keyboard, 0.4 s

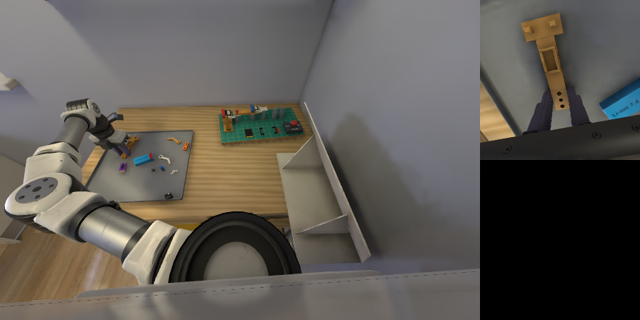R -507 552 433, 0 100 0, 100 0 -2, 24. Base. Head -3 54. Camera 570, 0 81 58, 100 0 0

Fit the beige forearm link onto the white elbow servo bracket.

> d1 r7 x23
